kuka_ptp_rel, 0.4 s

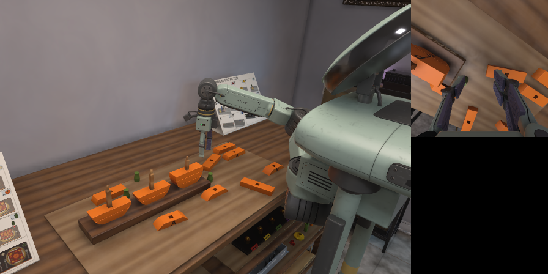R joints 62 103 -74 98 -73 103 9, 706 -87 119, 0 1 -100, 53 -85 -1, 58. Torso joints 590. Base. Camera -35 686 654, 63 -66 -41, -71 -71 6

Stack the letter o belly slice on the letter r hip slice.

PTP_REL {A1 2.32, A2 0.10, A3 -4.16, A4 -4.91, A5 -1.65, A6 -2.73, A7 -55.46}
SET_torso({t1 -1.1})
